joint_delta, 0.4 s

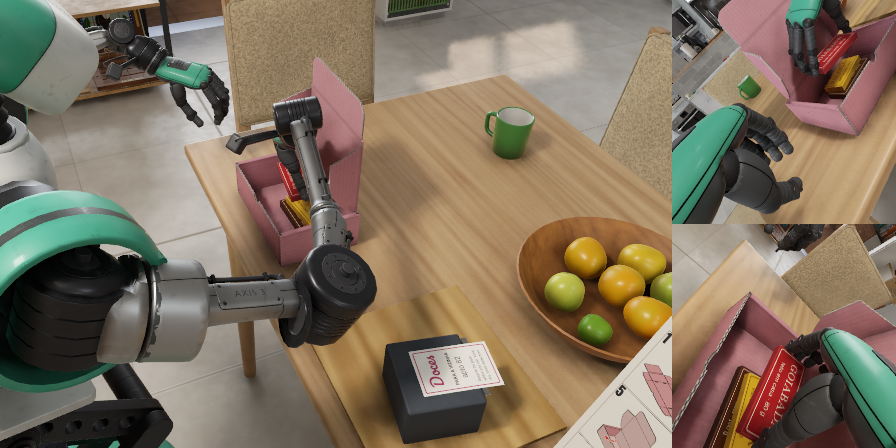R joints 76 16 -70 87 59 -62 -9, 550 98 858, 20 -6 -98, 33 94 1, 96, tips 15 -13 123, 21 104 125, 4 103 125, -12 103 122, -28 96 106. L joints 8 72 0 100 113 -51 -53, 512 342 867, 21 -23 -95, -63 71 -31, 26, tips 15 -26 124, 21 -67 125, 4 -68 126, -13 -68 122, -27 -70 109. Torso joints 199. Base. Camera -19 -704 1591, 49 58 -65, 78 -62 3

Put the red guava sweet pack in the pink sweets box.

R491495496485495514491490t501525505i499489503m500490500r500498500l500500500 L501500499499500500500499t500500500i500501500m500500500r500499500l500500500 B500500500
